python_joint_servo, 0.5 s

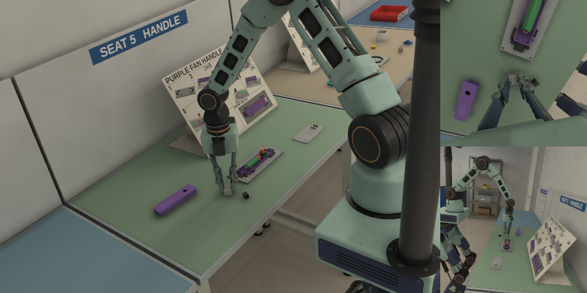R joints 22 40 23 110 -25 35 -107, 491 -22 31, 0 1 -100, -82 -57 -1, 21. Torso joints 352. Base. Camera -246 725 785, 60 -61 -51, -76 -63 -14
arm.servo_j([0.377, 0.703, 0.403, 1.925, -0.443, 0.603, -1.866])
arm.gripper.move(0.021)
torso.move(0.352)
base.move(0.000, 0.000, 0.000)

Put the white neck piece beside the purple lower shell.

arm.servo_j([0.477, 0.626, 0.431, 1.901, -0.378, 0.695, -1.907])
arm.gripper.move(0.001)
